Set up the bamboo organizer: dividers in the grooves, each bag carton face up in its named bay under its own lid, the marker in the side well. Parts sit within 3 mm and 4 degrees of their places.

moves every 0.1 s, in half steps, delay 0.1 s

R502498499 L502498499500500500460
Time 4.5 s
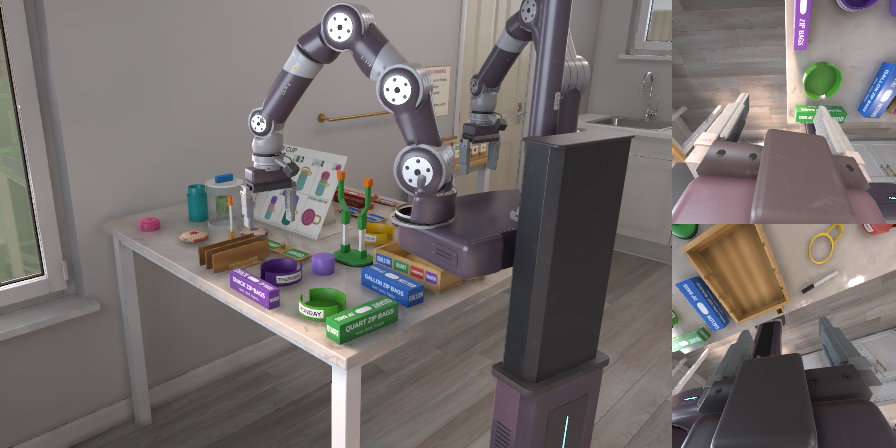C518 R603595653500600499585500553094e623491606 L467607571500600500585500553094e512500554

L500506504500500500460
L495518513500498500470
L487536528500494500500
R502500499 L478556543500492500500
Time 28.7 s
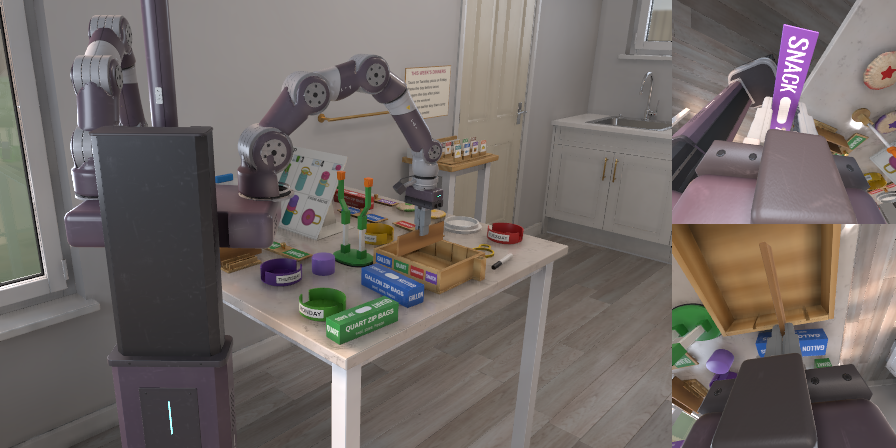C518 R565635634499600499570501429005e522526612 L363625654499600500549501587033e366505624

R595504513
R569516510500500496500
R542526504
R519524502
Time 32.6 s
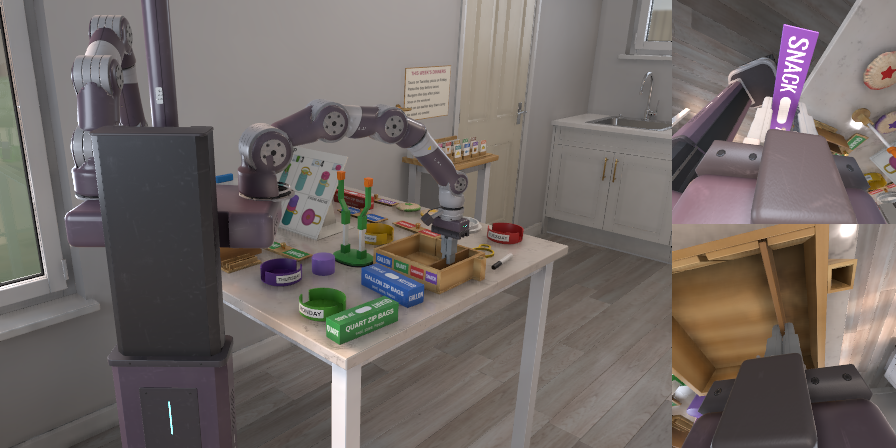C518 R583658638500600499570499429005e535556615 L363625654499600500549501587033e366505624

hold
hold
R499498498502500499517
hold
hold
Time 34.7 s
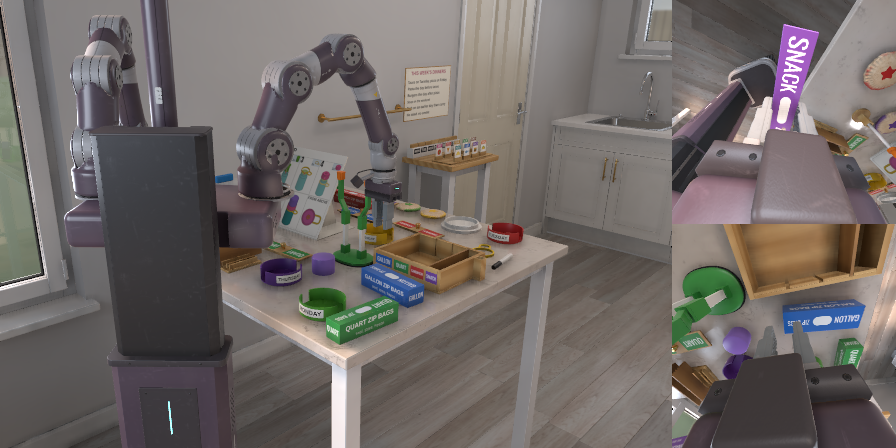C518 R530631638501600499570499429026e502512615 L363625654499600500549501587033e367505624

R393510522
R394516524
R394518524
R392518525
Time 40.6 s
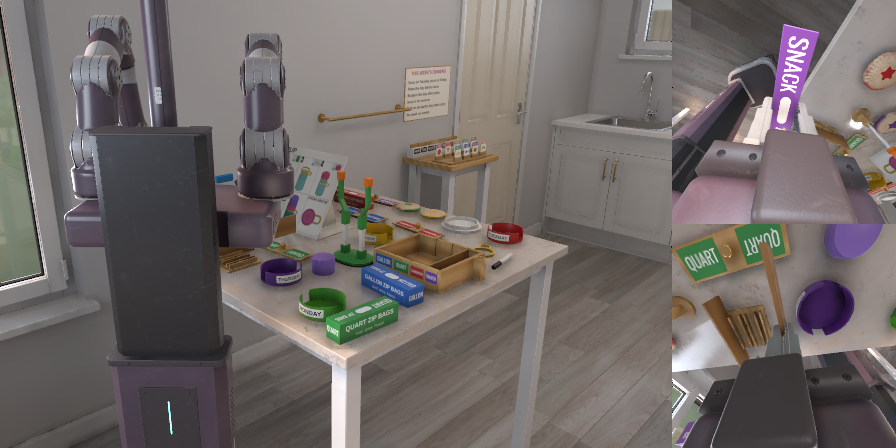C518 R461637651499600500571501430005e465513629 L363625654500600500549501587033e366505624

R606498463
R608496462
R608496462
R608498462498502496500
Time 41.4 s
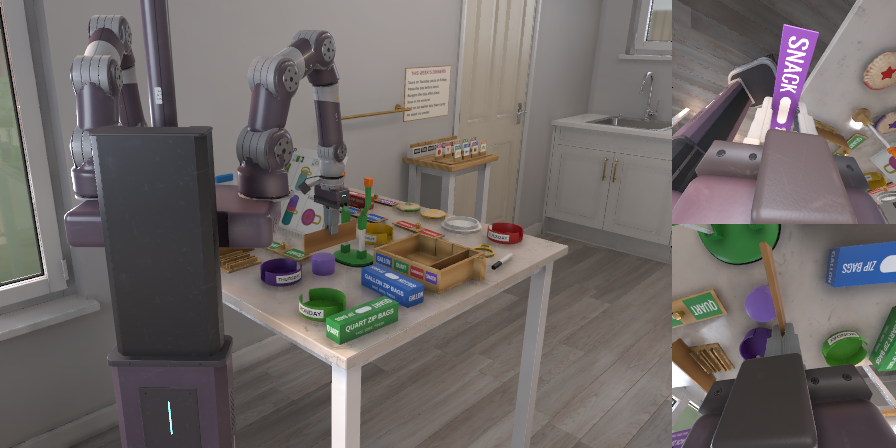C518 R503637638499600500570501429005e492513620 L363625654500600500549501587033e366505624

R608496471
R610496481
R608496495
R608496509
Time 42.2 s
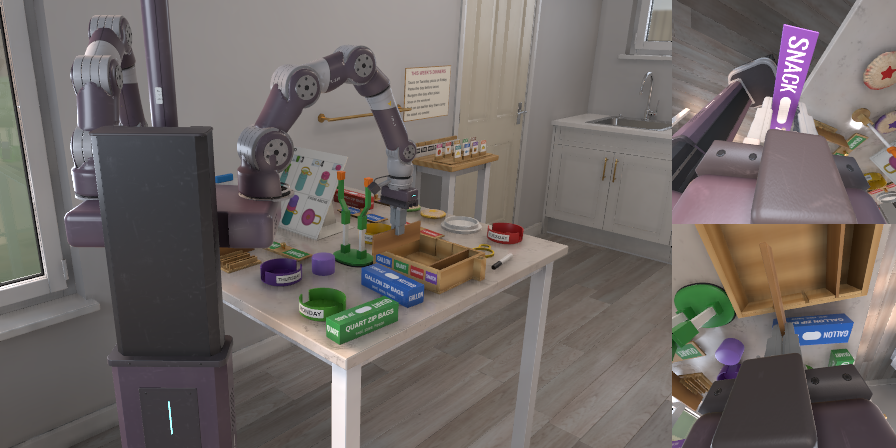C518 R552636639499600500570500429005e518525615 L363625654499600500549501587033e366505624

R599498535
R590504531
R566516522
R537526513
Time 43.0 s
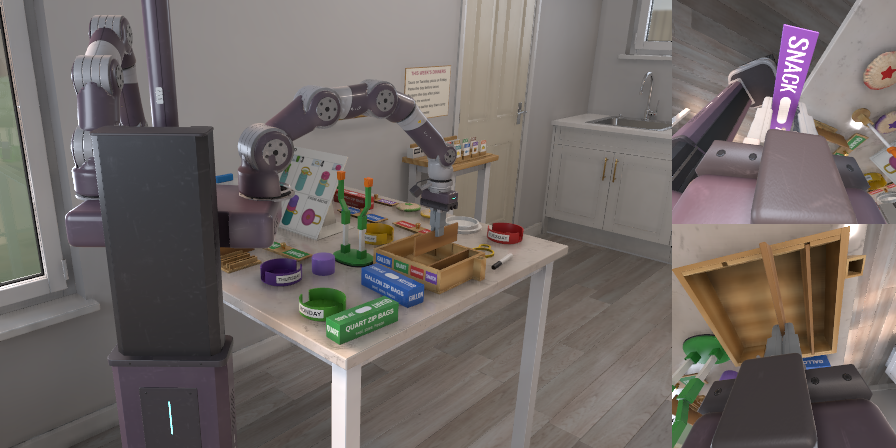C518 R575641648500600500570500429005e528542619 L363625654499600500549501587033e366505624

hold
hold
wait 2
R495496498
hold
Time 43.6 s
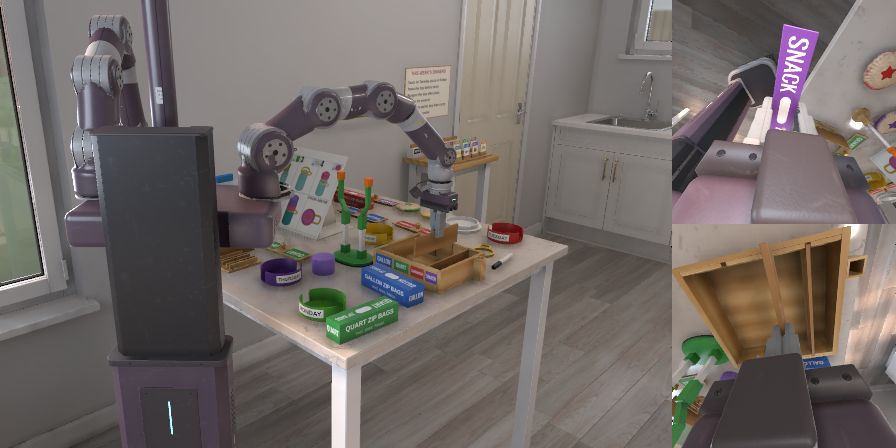C518 R575642648500600500570500429005e528542619 L363625654499600500549501587033e366505624

hold
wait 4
R496498497
R493502499
R491504500
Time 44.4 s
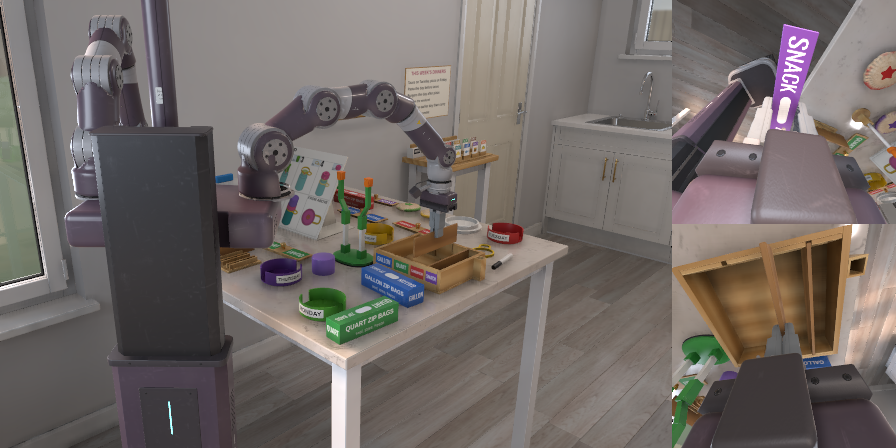C518 R575642648500600500570500429005e528542619 L363625654499600500549501587033e366505624

R493506499
R495508498
R496510497
R496508497
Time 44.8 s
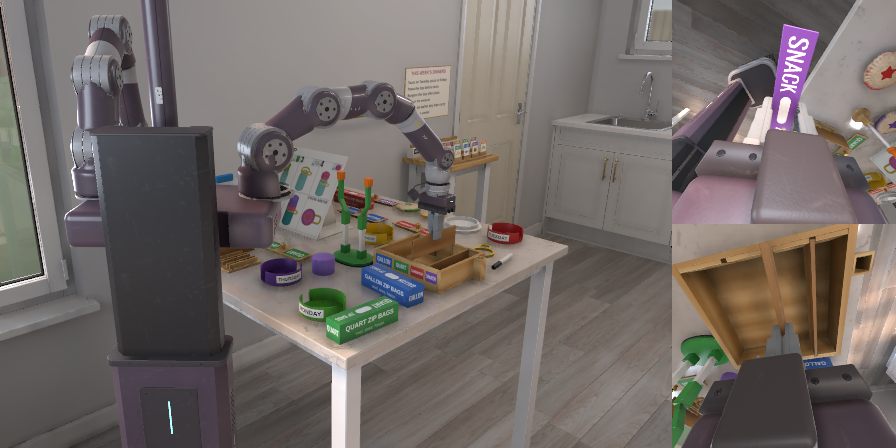C518 R574644648500600500570500429005e528543619 L363625654499600500549501587033e366505624

hold
hold
R499496498
hold
R499500498
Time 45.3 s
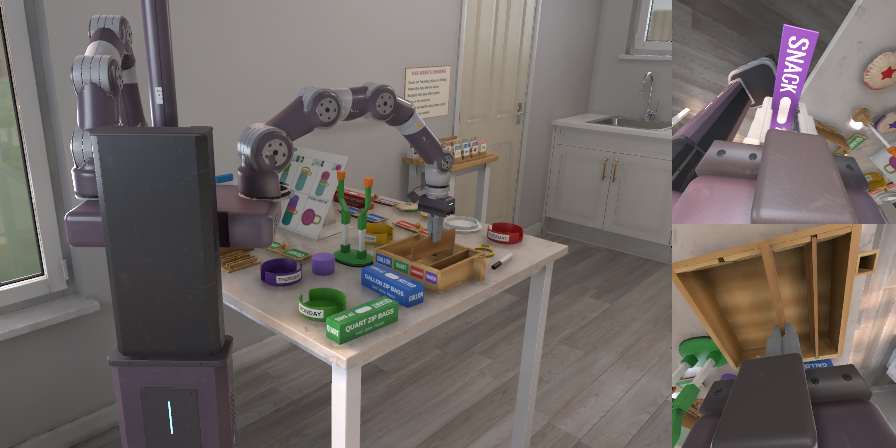C518 R574645648500600500570500429005e528543619 L363625654499600500549501587033e366505624

R497510499
R497522499
R499536498
R499544498
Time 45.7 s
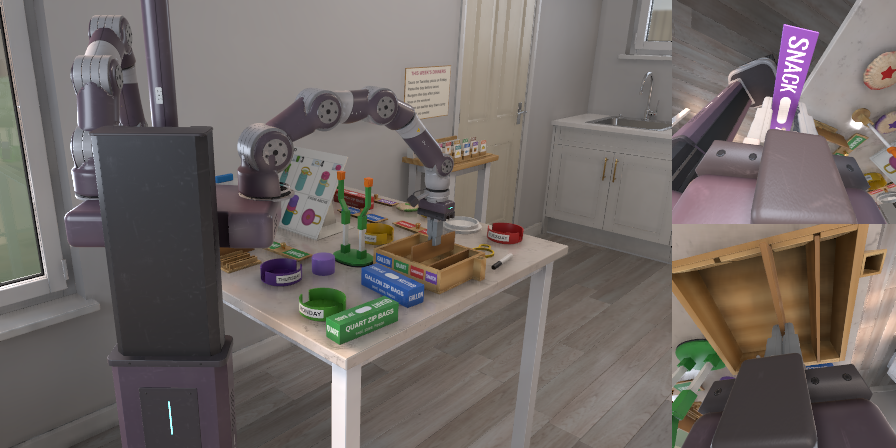C518 R574649648500600500570500429005e529546620 L363625654499600500549501587033e366505624

R498540496
R496530497
R496518497
R497508499
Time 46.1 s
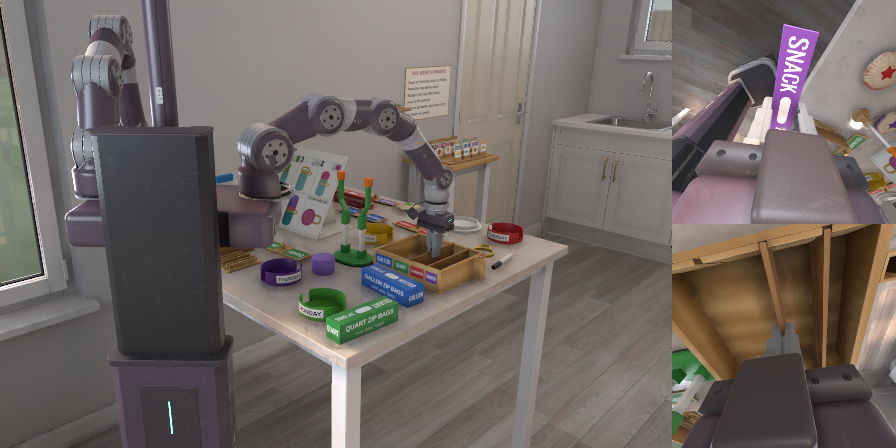C518 R574657648500600500570500429005e530552620 L363625654499600500549501587033e366505624

R499500498
hold
hold
R496498497500500500517
hold
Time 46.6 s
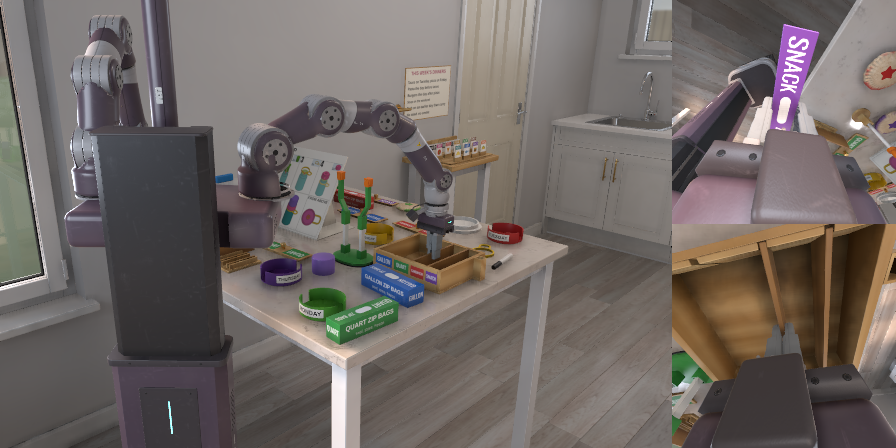C518 R574658648500600500570500429005e530554620 L363625654499600500549501587033e366505624

hold
hold
hold
R499488498
R499472498500500500504
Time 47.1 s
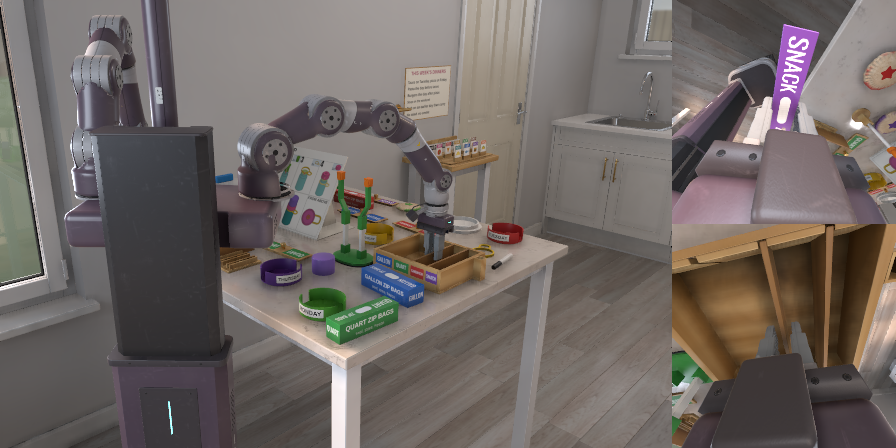C518 R574658648500600500570500429022e530553620 L363625654499600500549501587033e366505624

R484454494
R465438488
R437448479
R411470471
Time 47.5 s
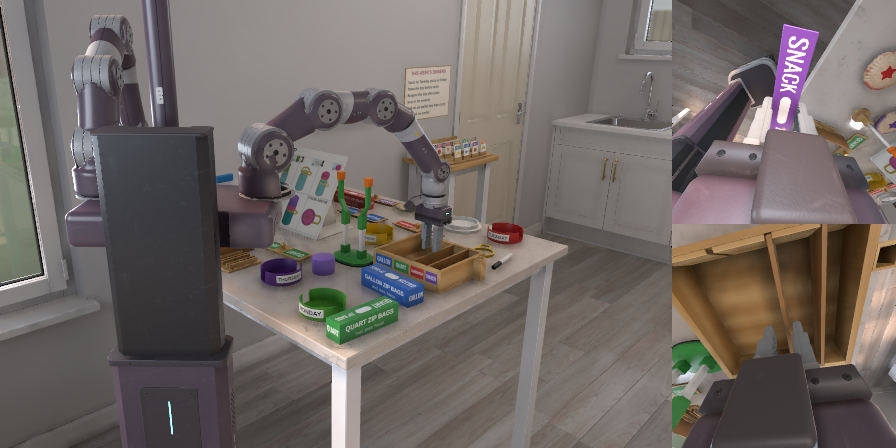C518 R569648646501600500570500429026e526540619 L363625654499600500549501587033e366505624

R401488467
R395496466
R396500467
R396502467
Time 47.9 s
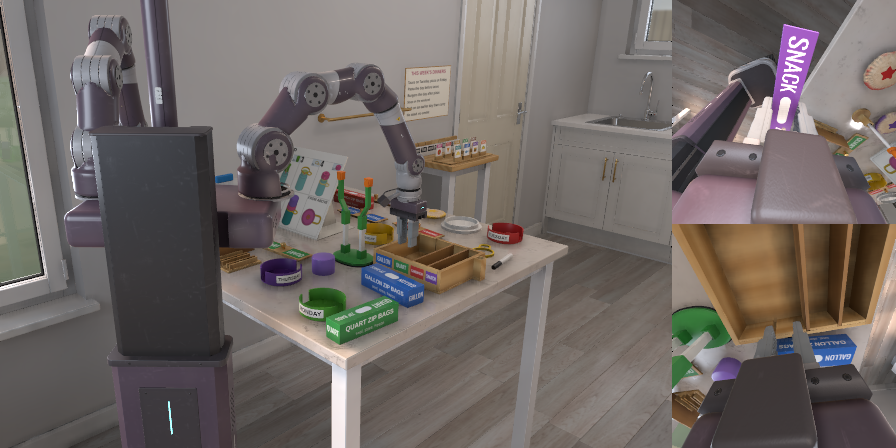C518 R548646640501600500570500429026e517528618 L363625654499600500549501587033e367505624

R394502473
R392500482
R389500495
R390502506
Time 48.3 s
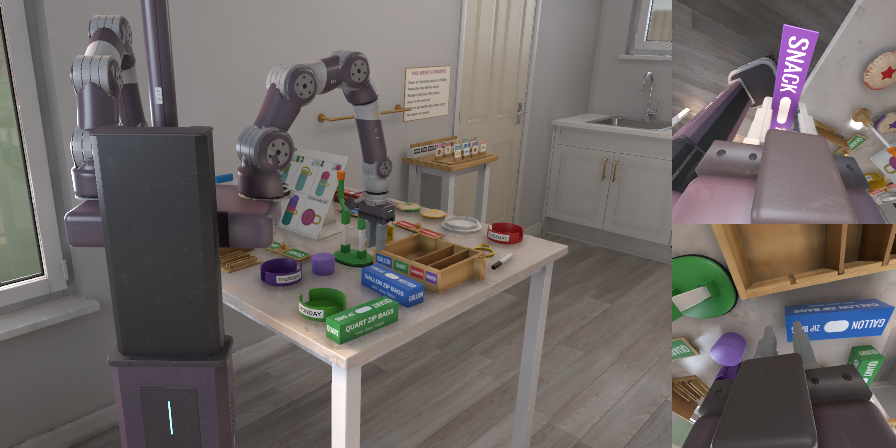C518 R526646635501600500570499429026e507523620 L363625654499600500549501587033e367505624

R393502517
R394502528
R395502534
R395502534
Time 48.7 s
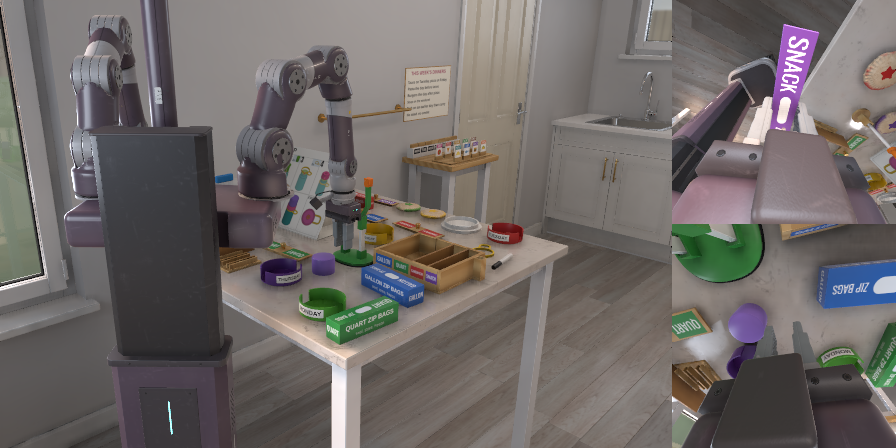C518 R503647639501600499570499429026e493521627 L363625654499600500549501587033e367505624

R395500534
R395500534
R395502536
R395502534
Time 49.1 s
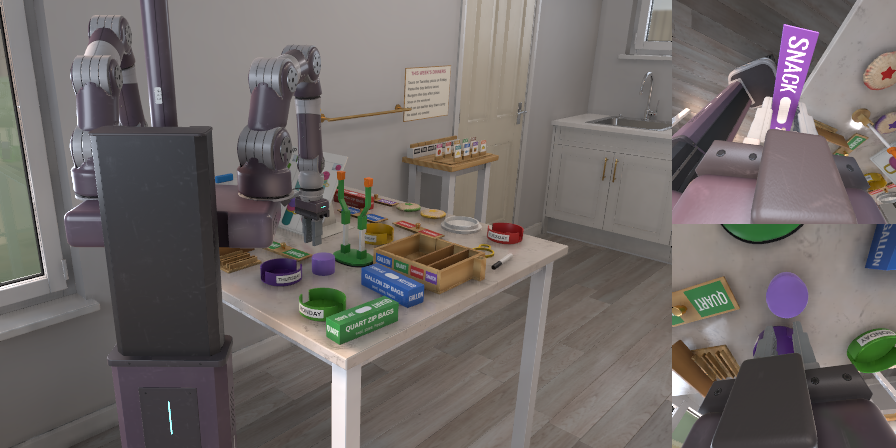C518 R481647647501600499570499429026e475522633 L363625654499600500549501587033e367505624

R395502534502500504500
R393502535
R395502534
R395500536
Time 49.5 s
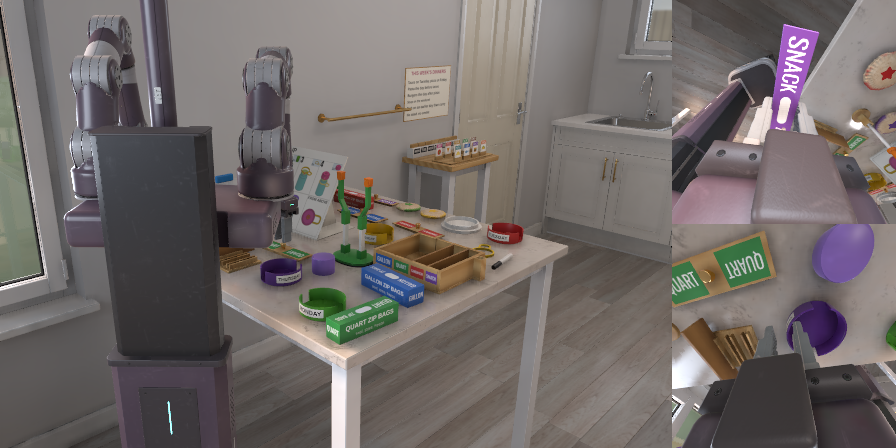C518 R462648653501600500570499429026e463523636 L363625654499600500549501587033e367505624

R395500536
R395500536
R399500535
R404500532
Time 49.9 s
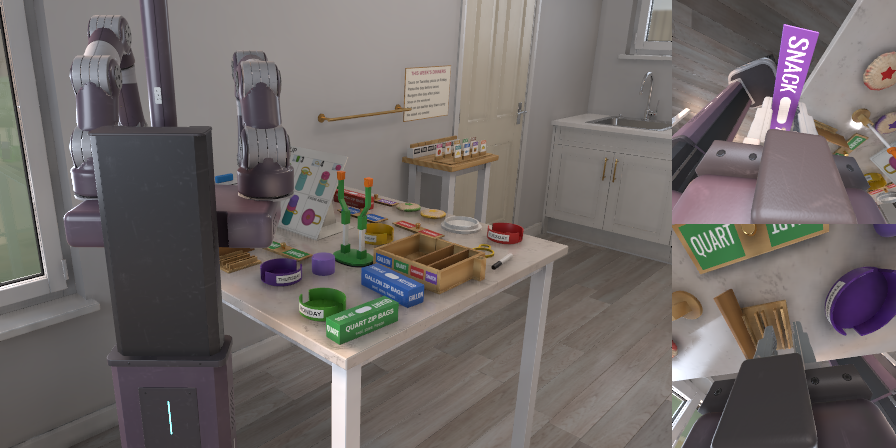C518 R440648661501600500570499429026e447526638 L363625654499600500549501587033e367505624

R418500528
R435500522
R458500513
R477500507
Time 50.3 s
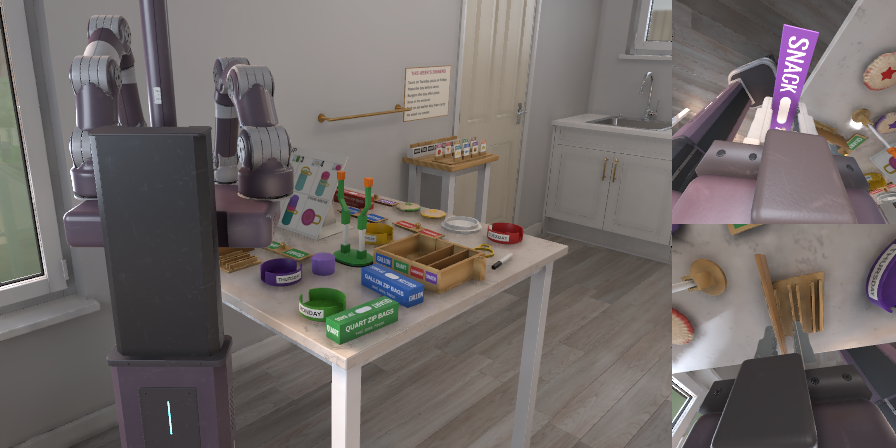C518 R423649667501600500570499429026e437530638 L363625654499600500549501587033e367505624

R490498502
hold
R500498500
hold
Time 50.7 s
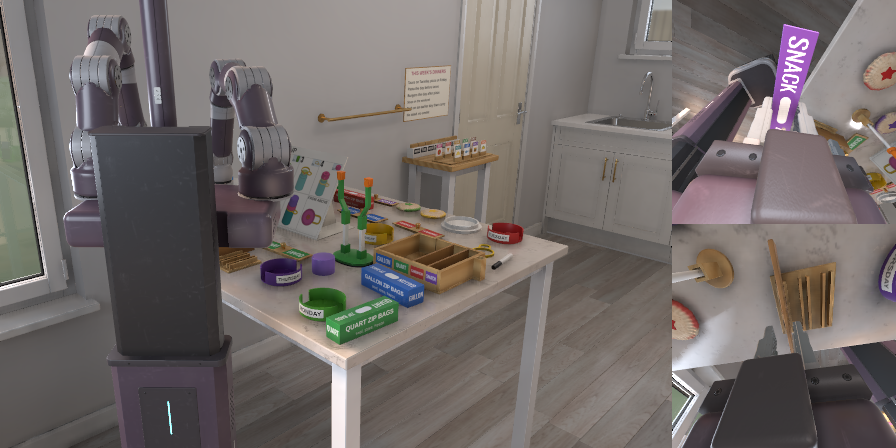C518 R419649668500600500570500429026e435530638 L363625654500600500549501587033e366505624

hold
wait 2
R505500497
hold
hold
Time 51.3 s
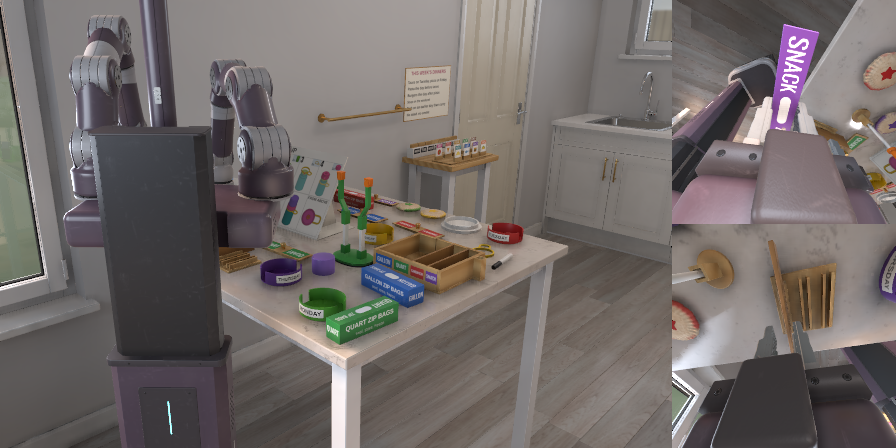C518 R420649668500600500570500429026e436531638 L363625654500600500549501587033e367505624

hold
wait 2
R504510498
R508524498
R508534498501498502500
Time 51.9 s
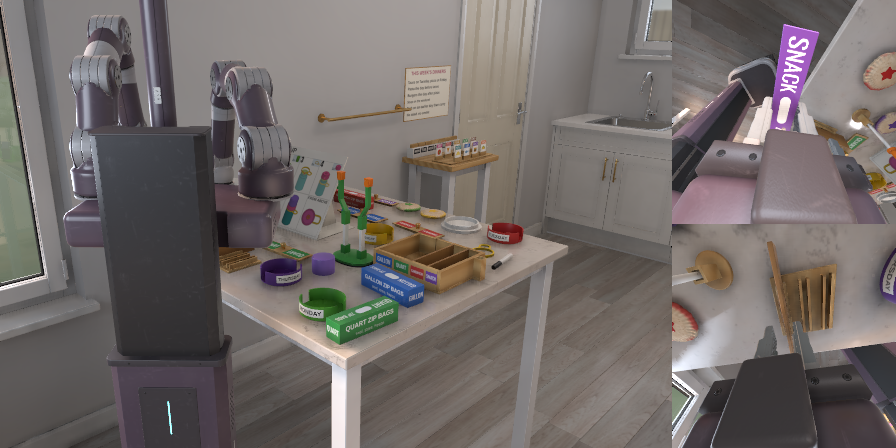C518 R420652668500600500570500429026e436533639 L363625654500600500549501587033e367505624

R506536499
R504528498
R503516496
hold
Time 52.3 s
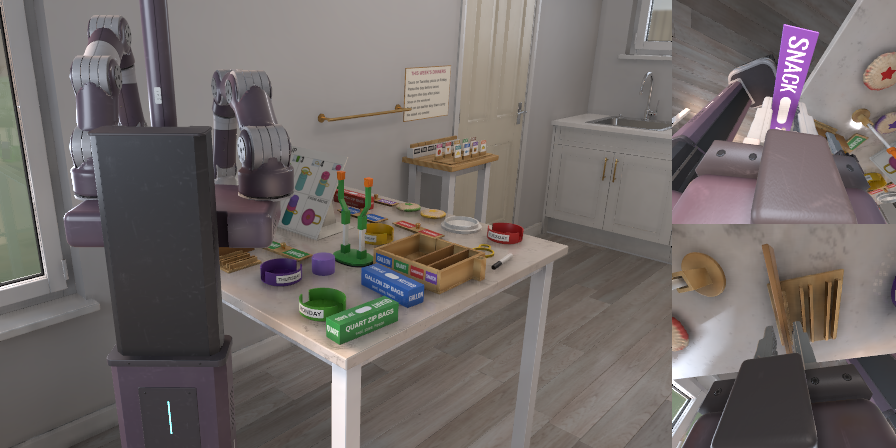C518 R421658669500600500571500429026e435538641 L363625654500600500549501587033e366505624

R501500497
hold
R501498497500500500474
hold
hold
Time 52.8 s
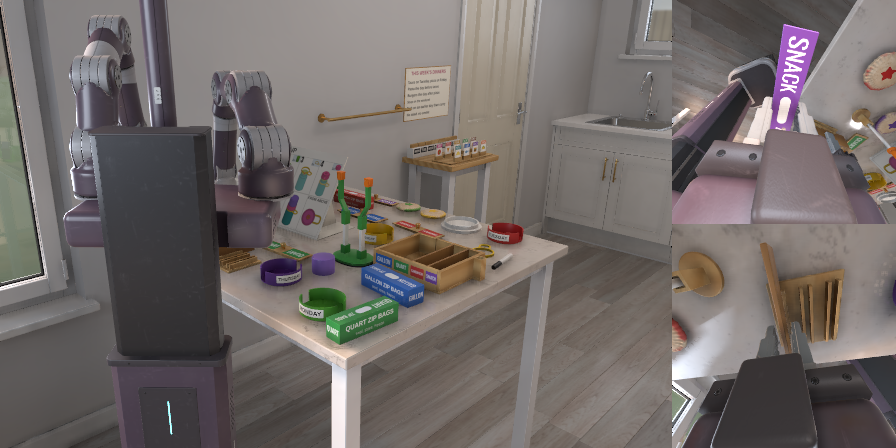C518 R421658668500600500571500429006e435538641 L363625654500600500549501587033e366505624

hold
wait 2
R502484499
R502466499
R503440496
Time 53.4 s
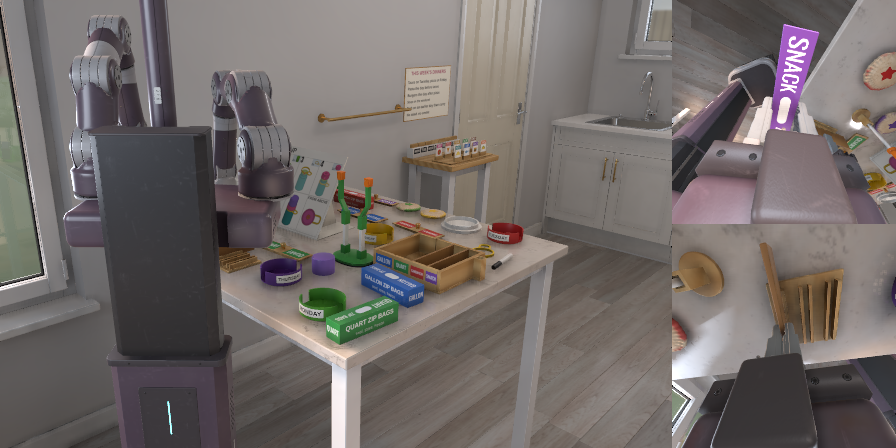C518 R421657668500600500571500429005e435537641 L363625654500600500549501587033e366505624

R510418493
R533416482
R560426467
R580446458
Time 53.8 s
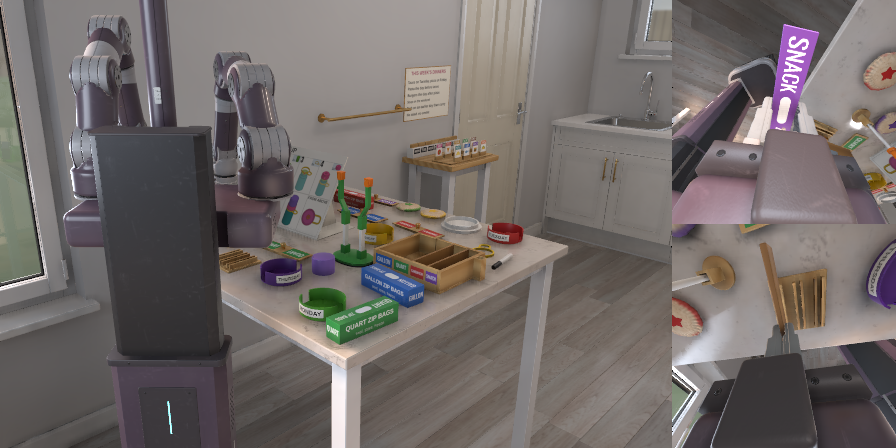C518 R426640666499600501571501429005e443520633 L363625654500600500549501587033e366505624

R590462453
R594472451
R596476450
R598476449
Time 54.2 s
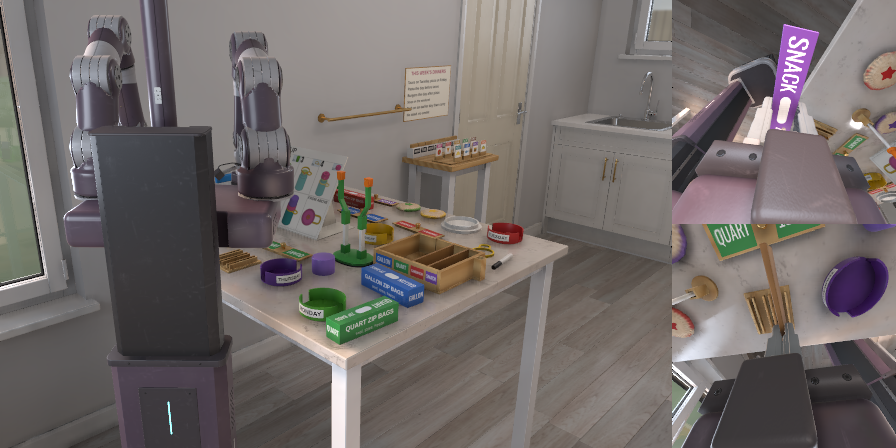C518 R442633658499600501571501430005e452513628 L363625654500600500549501587033e366505624

R595476448
R595476448
R595476448498502496500
R595476448
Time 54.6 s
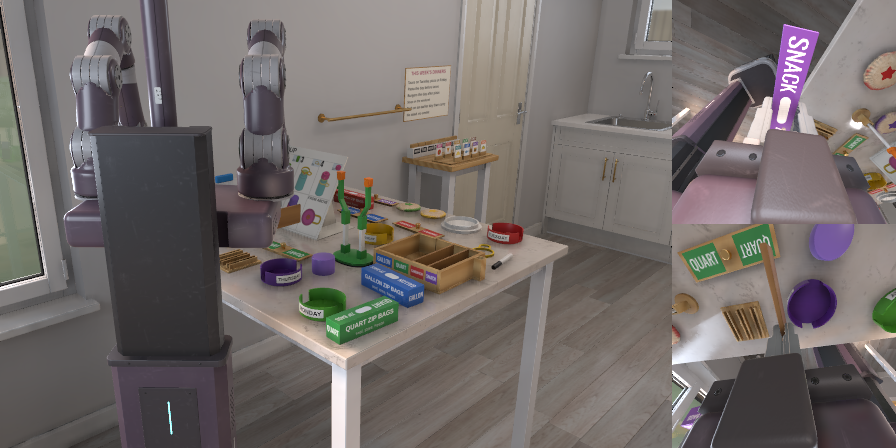C518 R462628648498600501571502430005e464506620 L363625654500600500549501587033e366505624

R595476448
R597474448
R597474448
R595476448
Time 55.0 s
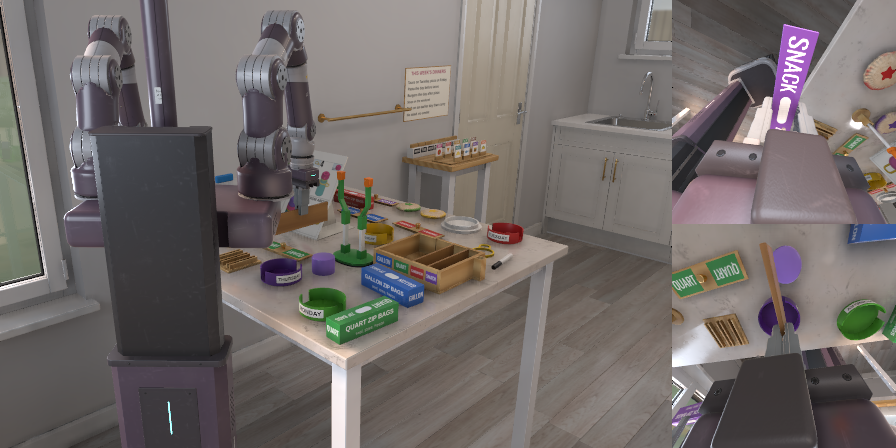C518 R485622636498600501570502429005e477500608 L363625654500600500549501587033e366505624

R595476448
R597476452498500496500
R598478456
R601488470
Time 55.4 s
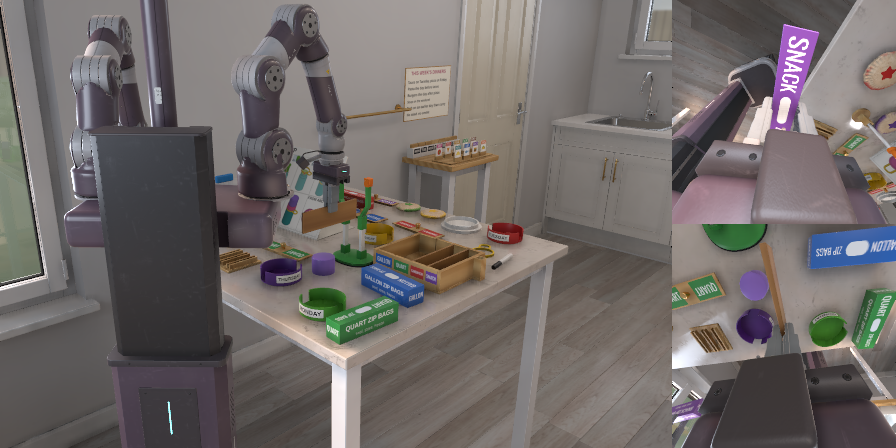C518 R503617628499600501570502429005e482499602 L363625654500600500549501587033e366505624

R604498491
R603512516
R595522537
R587528552
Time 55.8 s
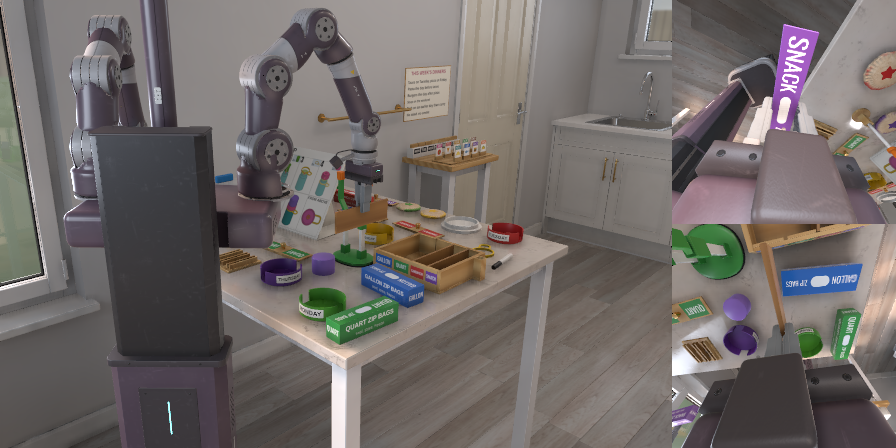C518 R527618627499600500570501429005e498504605 L363625653500600500549500587033e366505624

R580532562
R577534565
R576534563501500497500
R576534563
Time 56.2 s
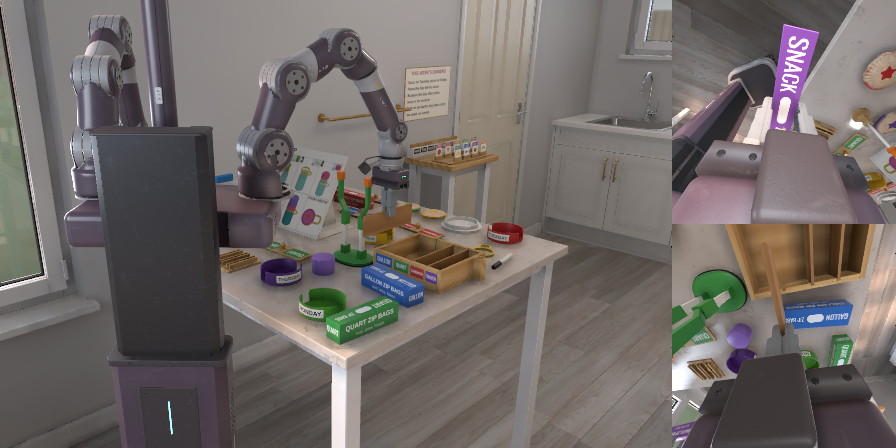C518 R544625641499600499570500429005e510517615 L363625654499600500549501587033e366505624

R574536562
R570538560
R565538553
R547540538
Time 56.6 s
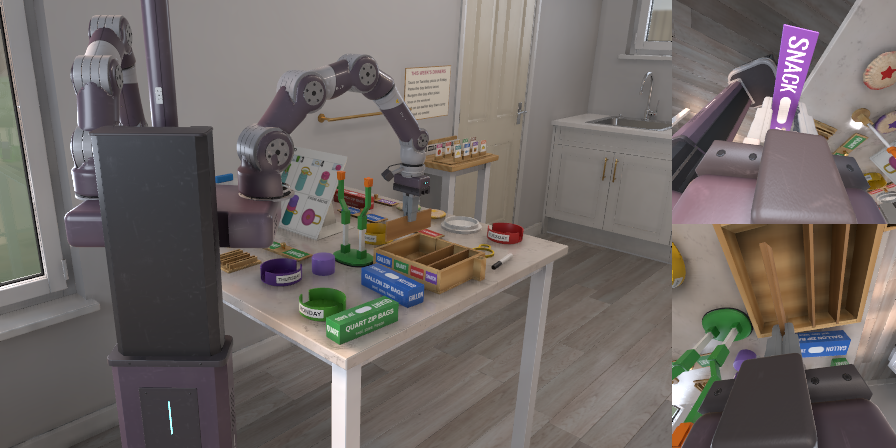C518 R558632653499600499571500429005e518528621 L363625654499600500549501587033e366505624

R523538520
R508526507
R500514500
R499506498
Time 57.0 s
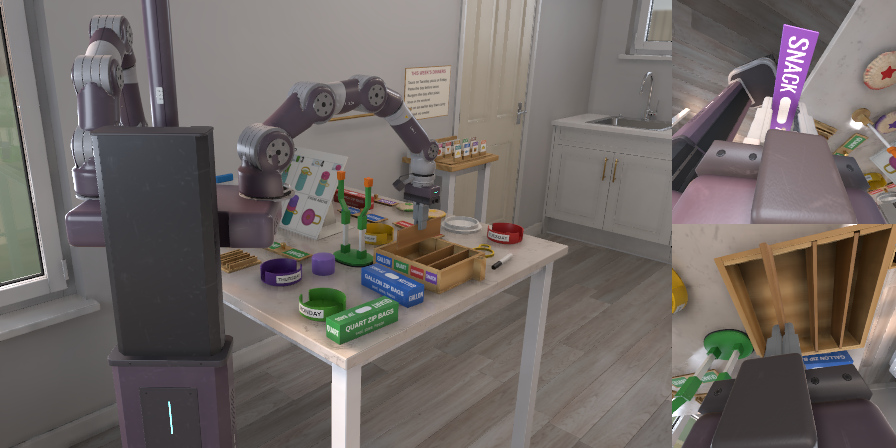C518 R565640659500600499570500429005e522539625 L363625654499600500549501587033e366505624

hold
hold
hold
hold
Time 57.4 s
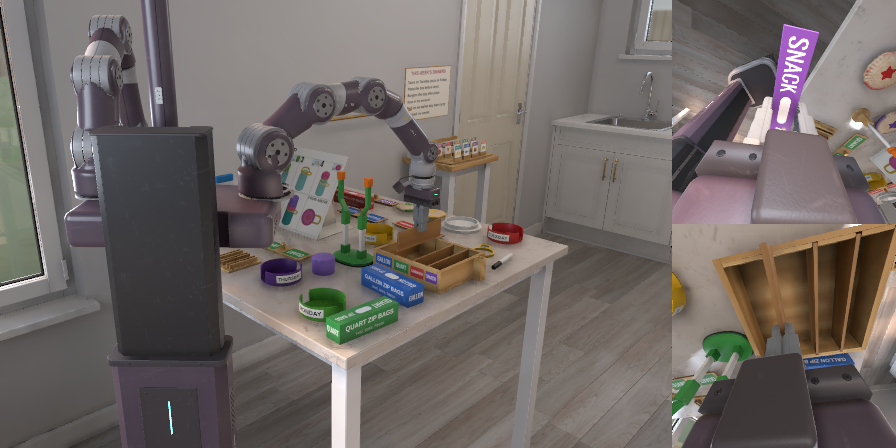C518 R565641659500600500570500429005e522540625 L363625654499600500549501587033e366505624

hold
R496496495
R494496496
R495496498
hold
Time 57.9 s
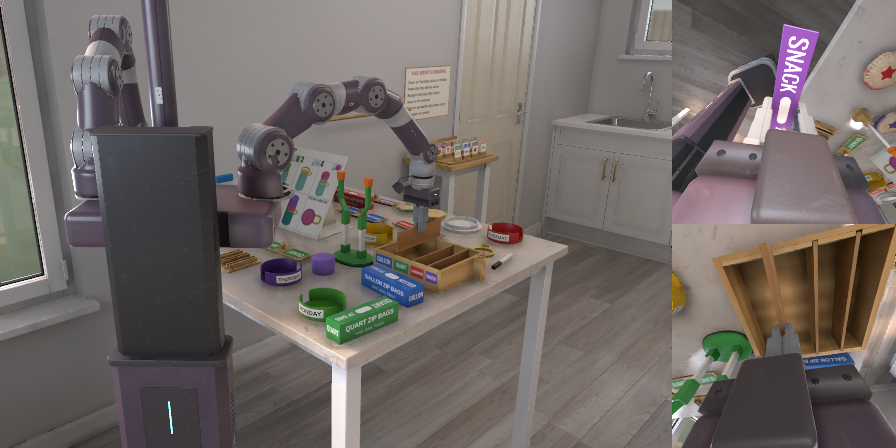C518 R564641659500600500570500429005e522540625 L363625654499600500549501587033e366505624

hold
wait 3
R496498497
R495502498
R492506497
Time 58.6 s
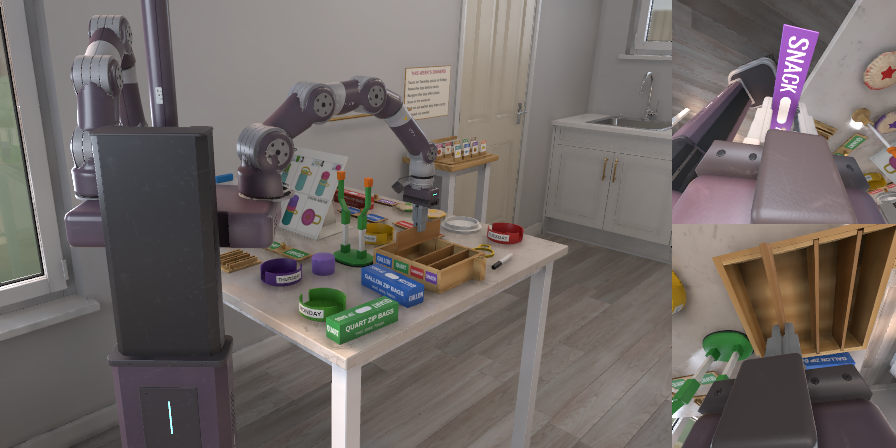C518 R564642659500600500570500429005e522540625 L363625654499600500549501587033e366505624

R492508497
R496508497
R496508497
R499508498
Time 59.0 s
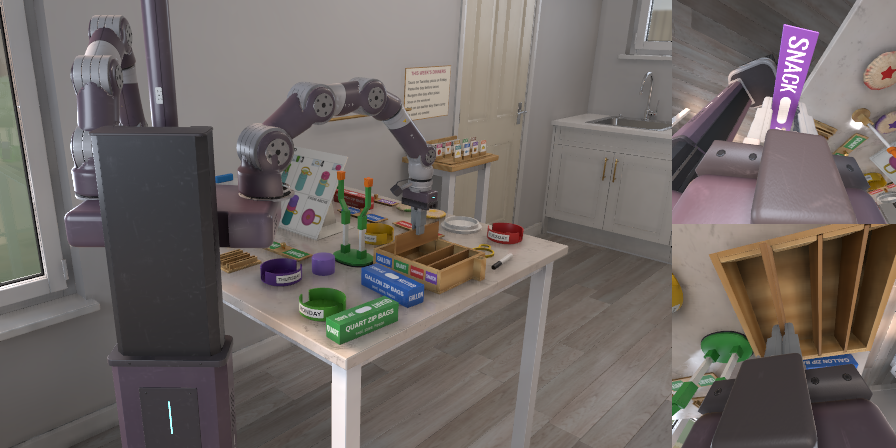C518 R563644659500600500570500429005e522541626 L363625654499600500549501587033e366505624

hold
hold
hold
R496508497
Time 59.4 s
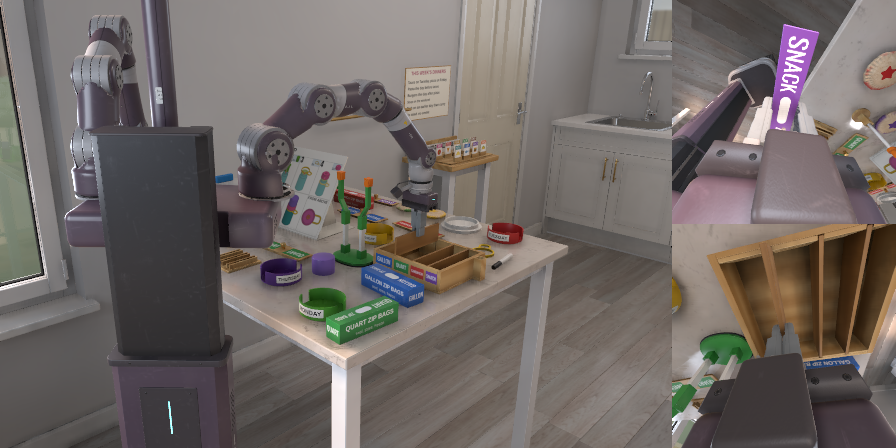C518 R563645659500600500570500429005e522542626 L363625654499600500549501587033e366505624

R496520497
R499536498
R499544498
R499542498
